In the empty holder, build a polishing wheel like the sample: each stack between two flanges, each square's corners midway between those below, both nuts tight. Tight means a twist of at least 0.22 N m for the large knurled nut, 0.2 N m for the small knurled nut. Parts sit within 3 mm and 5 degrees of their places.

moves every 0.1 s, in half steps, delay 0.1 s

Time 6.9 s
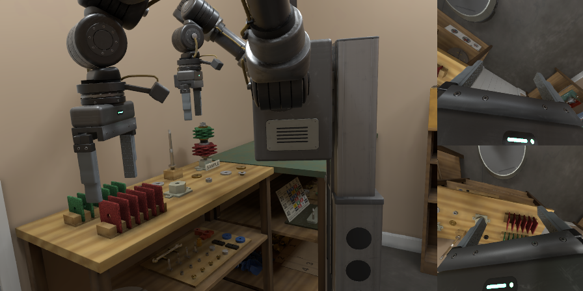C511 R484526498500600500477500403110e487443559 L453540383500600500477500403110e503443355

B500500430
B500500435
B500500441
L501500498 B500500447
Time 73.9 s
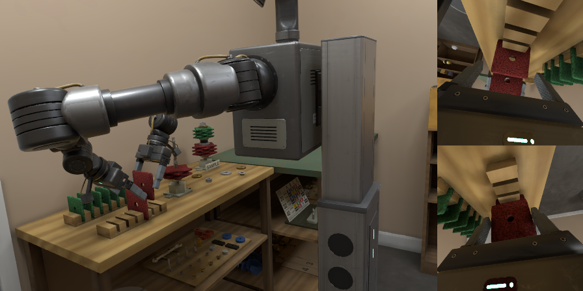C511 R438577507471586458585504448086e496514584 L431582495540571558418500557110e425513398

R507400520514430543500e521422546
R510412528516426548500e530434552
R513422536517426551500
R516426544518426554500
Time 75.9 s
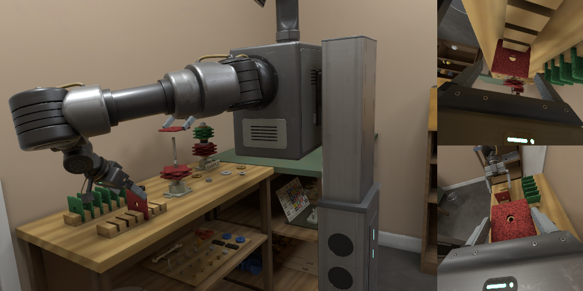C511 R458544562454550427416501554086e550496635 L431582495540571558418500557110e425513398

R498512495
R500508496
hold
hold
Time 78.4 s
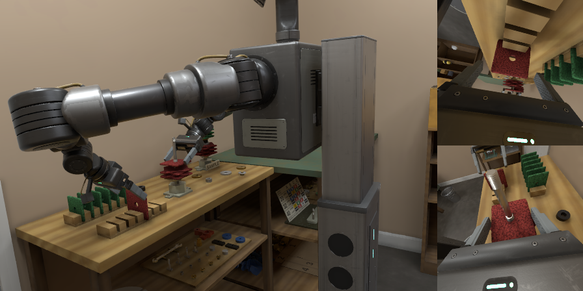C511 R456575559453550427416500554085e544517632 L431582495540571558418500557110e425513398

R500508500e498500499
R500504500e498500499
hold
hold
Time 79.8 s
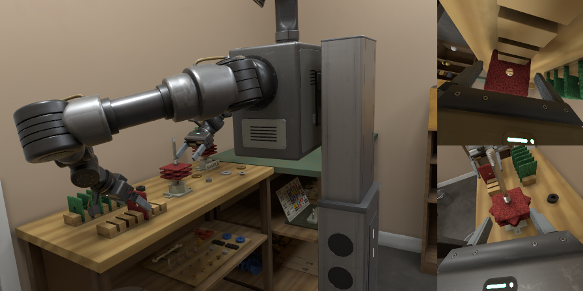C511 R469573575444555438426502568074e567511639 L433593499540571558418500557110e424519403

R577510599506534492500e615482510 L502504501500500500500
R578516597506534492500 L500502500
R577520594507534494500
R576528596507536494500 L500500500
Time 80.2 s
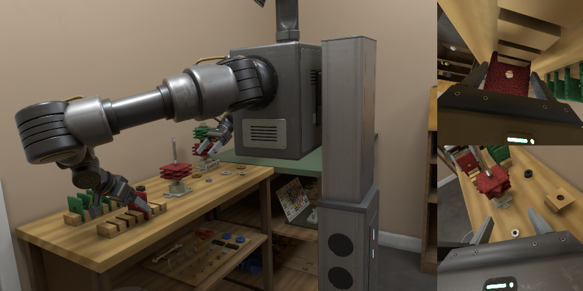C511 R486576597434561457446502584074e592509640 L433594499541571558418500557087e424520403

R573538593504536495500
R561548576503530497500
R547554557503524499500
R525548533501514498500
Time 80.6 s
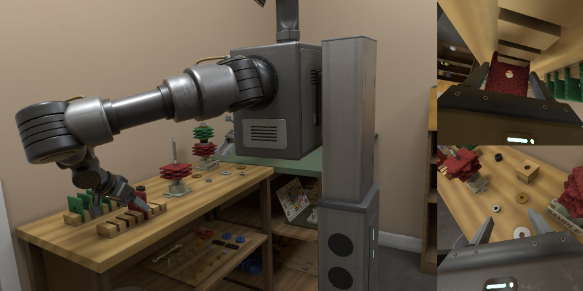C511 R499583613428564474466500594074e606511638 L433593499540571558418500557085e424520403

R510538513501506498500
R501524503
R500514500
hold
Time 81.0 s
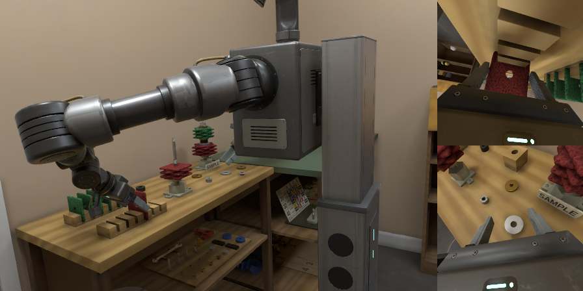C511 R503591618426565479473500596074e607513637 L433594499541571558418500557085e424520403

R500502500
hold
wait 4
R499500497
hold
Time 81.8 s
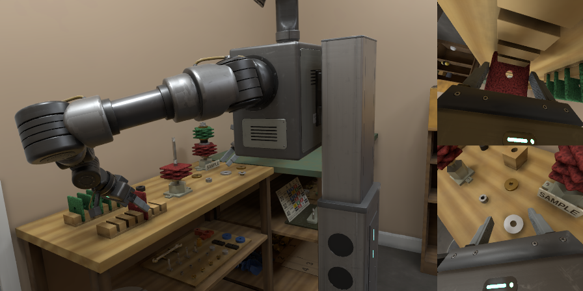C511 R503592618427565479473500596074e607514637 L433594499540571558418500557085e424520403

hold
hold
L500484500
L500464500
L501430503503502503500
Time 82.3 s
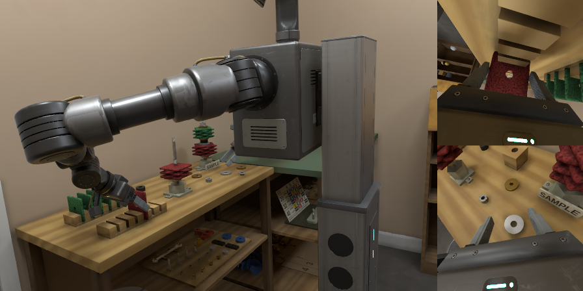C511 R503592617427565479473500596074e607514637 L433592499541571558418500557085e424519403

L504404511506508511500e498450488
L512402529516524533500
L519412547528542556500
L522424560532552568500
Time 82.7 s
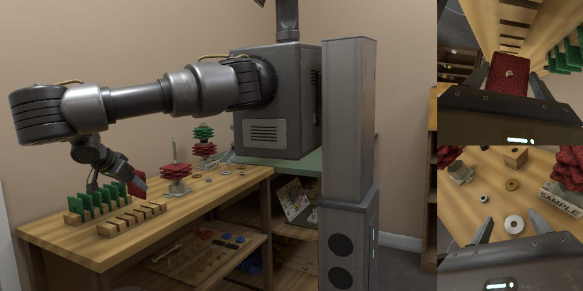C511 R503592617427565479473500596074e607514637 L435572503535572560427481566085e423508402

L524432565531554570500
L525438568528554571500
L526440572523554573500e482454568
Re499492502 L529442575520554574500
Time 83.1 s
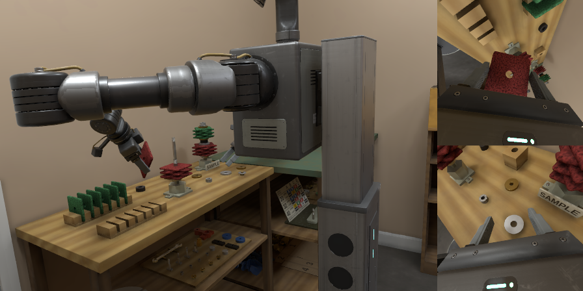C511 R503592617427565479473500596074e607514637 L440558517521574564480439577085e419500413

L530446576518552575500
L530450576513552575500
L530454578510554574500
L531460581507554575500
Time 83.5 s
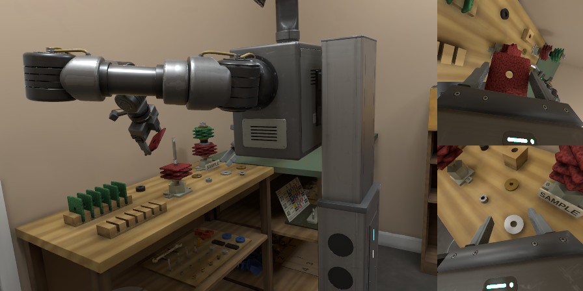C511 R503592617427565479473500596074e606513637 L446548532507574567539436566085e417492429

L532466581504552578500
L532476581499552578500e528442621
L532488577495548572500
L525508563497536553500
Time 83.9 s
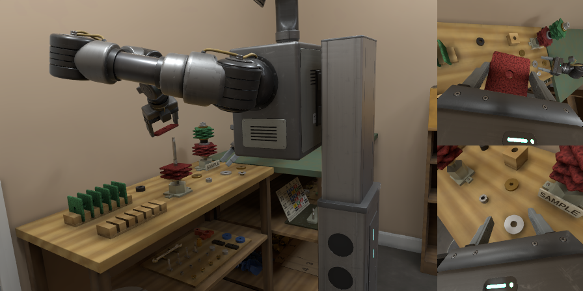C511 R503593618427565479473500596074e606513637 L453540552491572569592479534085e423478460

L518526545497520532500
L508530523499508513500
L501522507501502503500
L501514503
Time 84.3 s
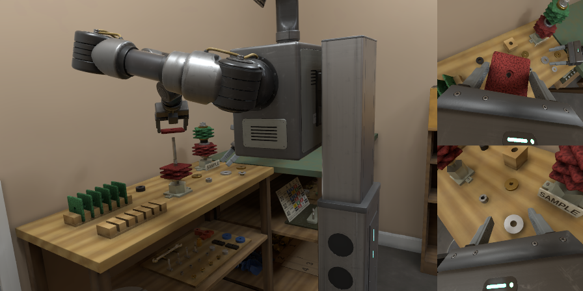C511 R503593618427565479473500596074e606513637 L456544561485571569598500521085e425480469

L502508501
L502504501500500500500
hold
hold
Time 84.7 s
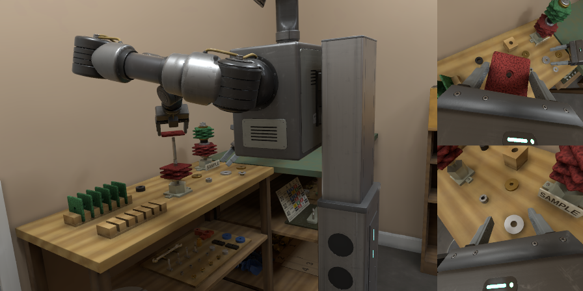C511 R503592618427565479473500596074e606513637 L456546561485571569598500521085e425482470

hold
hold
L499506502
L500512504
L501514503
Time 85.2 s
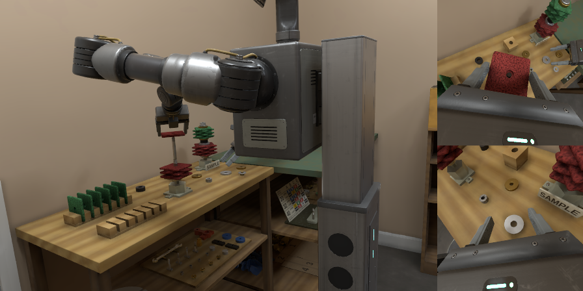C511 R503592617427565479473500596074e606513637 L456548561485571569598500521085e425483470

L500512500
L500512500
L500514500
L500520500
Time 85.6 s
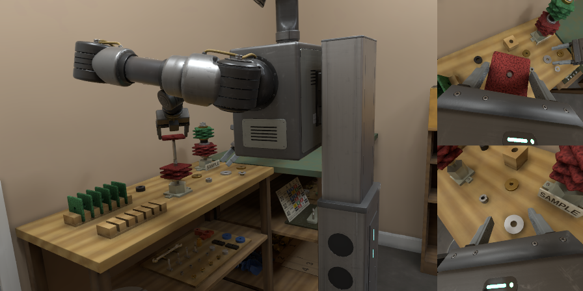C511 R503592617427565479473500596074e606513637 L457550562485571569598500521085e425485471

L500530500
L500546500
L500558500e495544502
L501562498
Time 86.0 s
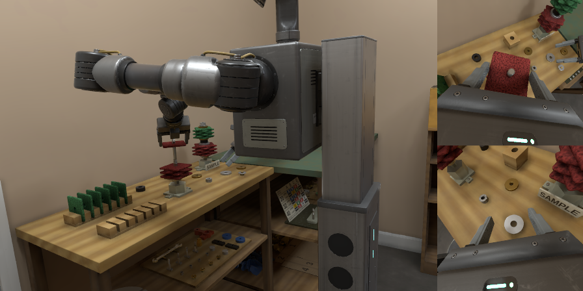C511 R503592618427565479473500596074e606513637 L457558562485571569598500521085e424491471

L501556498
L499546497
L498532499
L500528500
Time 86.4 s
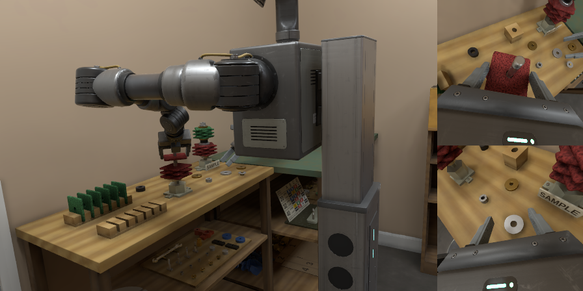C511 R503592618427565479473500596074e606513637 L456570562485571569598500521085e423503471

L501528498
L500524500
L500516500500500500525
L500510500
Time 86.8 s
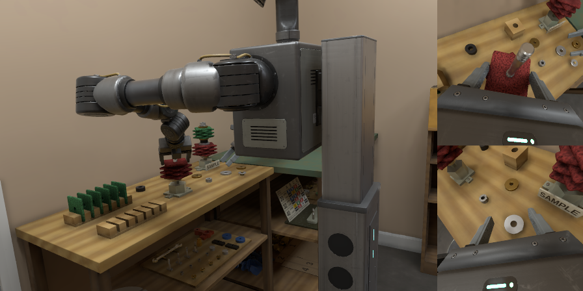C511 R503592618427565479473500596074e606513637 L456575562485571569598500521085e423507471

L500506500
hold
hold
hold
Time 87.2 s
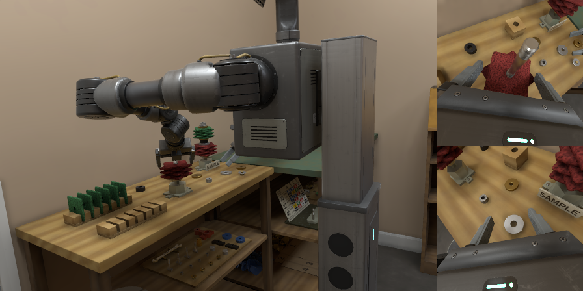C511 R503592618427565479473500596074e606513637 L456576562485571569598500521110e423508471

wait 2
R500524500 L500486496
R499546502 L498468488
R499546502 L488444471
R500532500 L473430451
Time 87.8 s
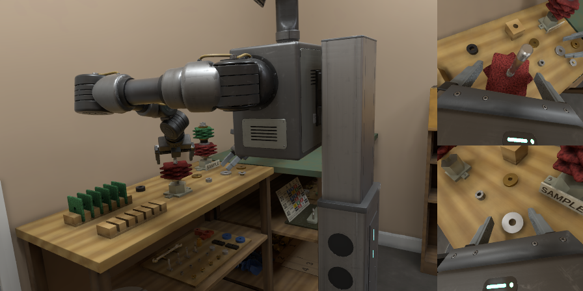C511 R502600618427565479473500596074e603516638 L455569559485571569598500521110e422502468

R501518498 L448444428e476448409
R501510498500500500472 L429468413e474476378
R499506497 L425486416
R498504499 L434494426
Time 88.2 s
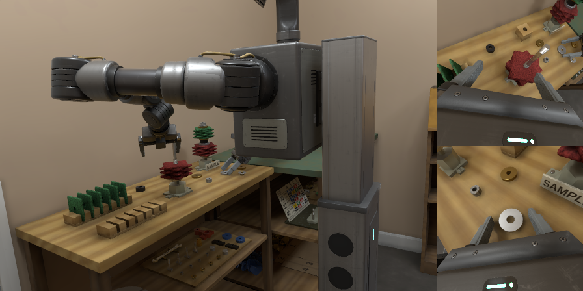C511 R502603618427565479472500596069e602518638 L442561542485571569598500521110e417496444

L455498448
L475498467
L488498486
hold
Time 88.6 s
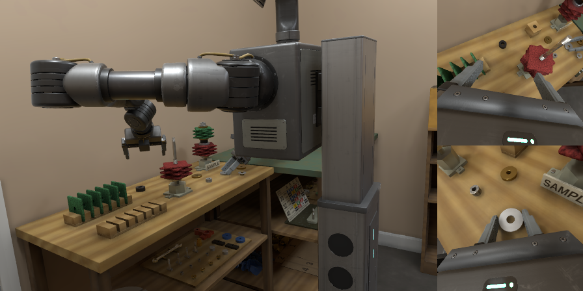C511 R502603618427564479473500596050e602518638 L436560534485571569598500521110e417498432

hold
hold
R499484497
R494464493500498500500
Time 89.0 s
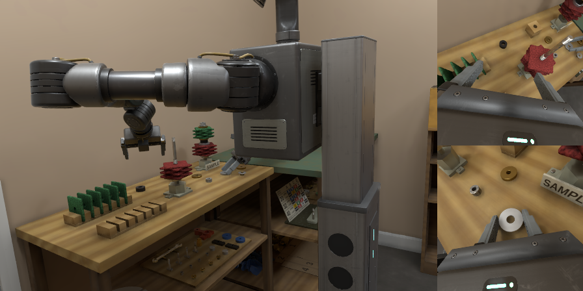C511 R502603618427565479473500596050e602518638 L435560534485571569598500521110e417498432

R482436477500492500500
R466414457501486498500
R452404440501482498500e465460511
R439402428501478498500
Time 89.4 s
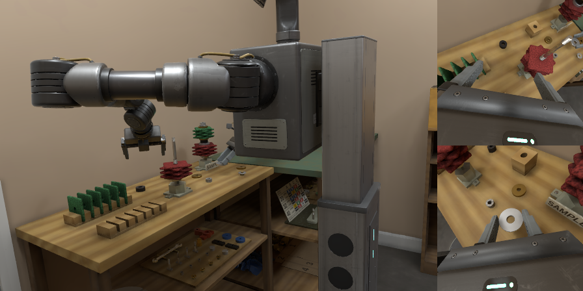C511 R496585609429565473464500593050e600511639 L436560534485571569598500521110e417498432

R436408422501476498500
R434410420500476500500
R433414419500478500500
R433416417500478500500e404450500
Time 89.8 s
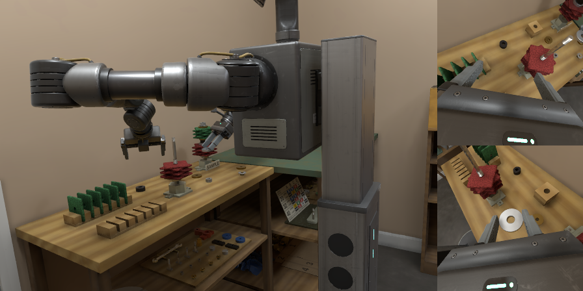C511 R483568594434565462450500587050e588505641 L435560534485571569598500521110e417498432

R431418414500478500500
R429424413499478502500
R428428410497476501500
R431436414497478501500
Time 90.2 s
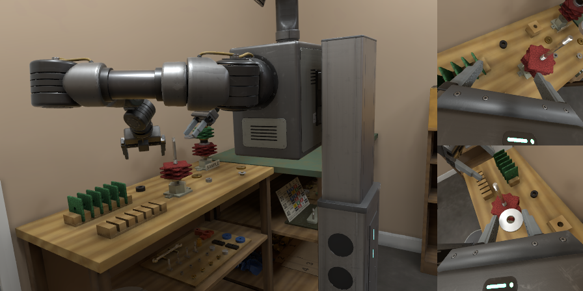C511 R468551576441565452437500577050e566495639 L435560534485571569598500521110e417498432

R440456426499484502500e413468469
R456480444499492502500
R477500468499496502500
R493512486
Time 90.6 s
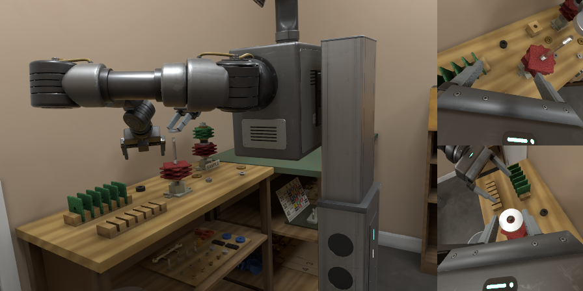C511 R457543561447565445429500570050e547489633 L435560534485571569598500521110e417498432

R501514498
R500510500
hold
hold
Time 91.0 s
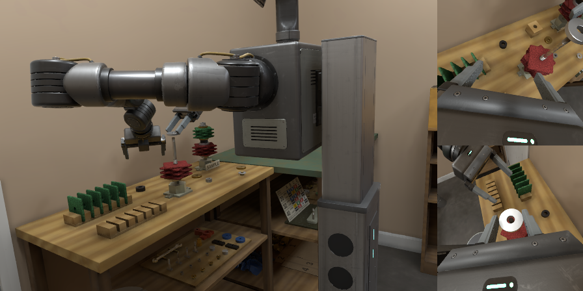C511 R456546560447564445428500570050e545490632 L435560534485571569598500521110e417498432

hold
hold
hold
hold
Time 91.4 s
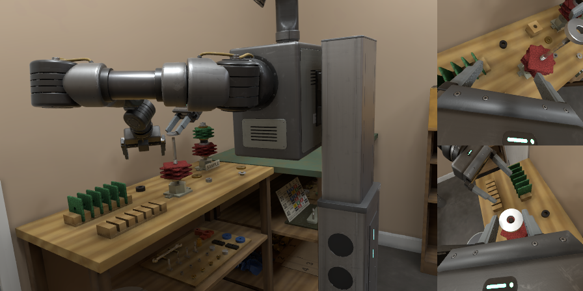C511 R456546560447564445428500570050e545490632 L435560534485571569598500521110e417498432

R500504496
R499508491
R499510493
R499510497
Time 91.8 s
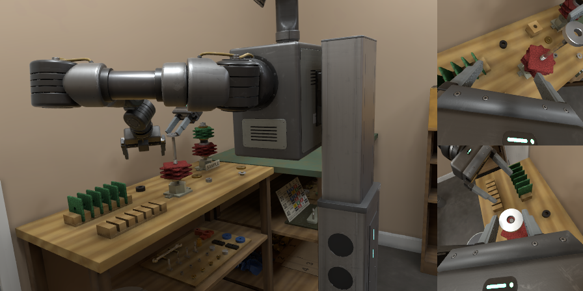C511 R456547559447564445428500570050e544491632 L435560534485571569598500521110e417498432

R500512500
R500514500
R500518500
R500526500
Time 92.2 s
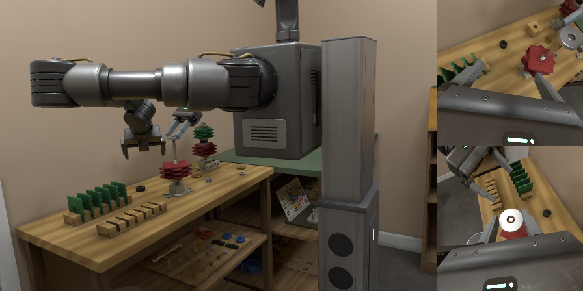C511 R456550559447564445428500570050e544493632 L435560534485571569598500521110e417498432

R500538500
R500548500
R502558501
R502562501e496538500
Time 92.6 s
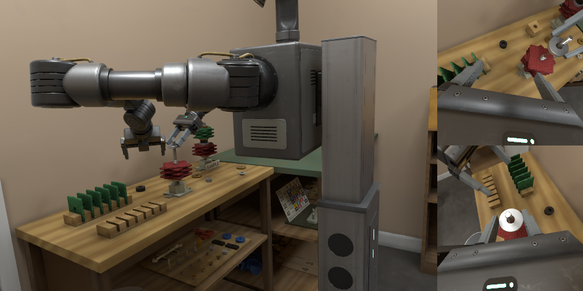C511 R456559559447564445428500570050e543498632 L435560534485571569598500521110e417498432

R500550500e494528499
R500536500
R500528500
R500524500
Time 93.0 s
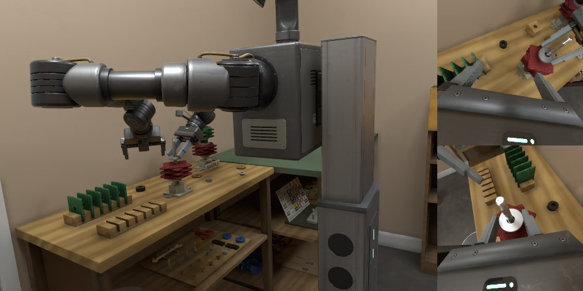C511 R456570559447564445428500570050e542506632 L435560534485571569598500521110e417498432

R503518499
R502512501500500500524
R500508500
R500506500
